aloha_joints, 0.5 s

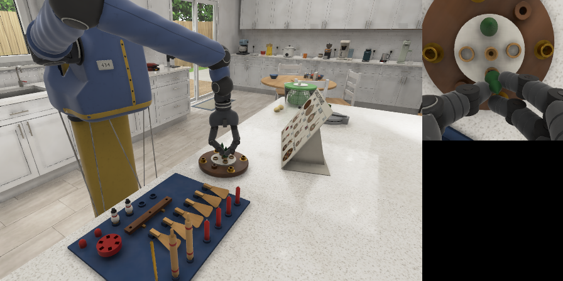R joints 105 10 -113 98 -64 10 134, 731 118 92, 3 7 -100, 71 71 7, 1, tips 0 -13 176, 15 16 179, -15 5 175. Torso joints 778. Base. Camera 1274 -556 530, -62 67 -42, 73 68 0
[1.828, 0.173, -1.964, 1.718, -1.118, 0.170, 2.330, 0.01, 0.000, -0.013, 0.176, 0.015, 0.016, 0.179, -0.015, 0.005, 0.175, 0.778, 0.000, 0.000, 0.000]

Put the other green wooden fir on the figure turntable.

[1.813, 0.185, -1.966, 1.729, -1.101, 0.142, 2.326, 0.00, 0.000, -0.007, 0.174, 0.015, 0.006, 0.175, -0.015, 0.005, 0.176, 0.778, 0.000, 0.000, 0.000]
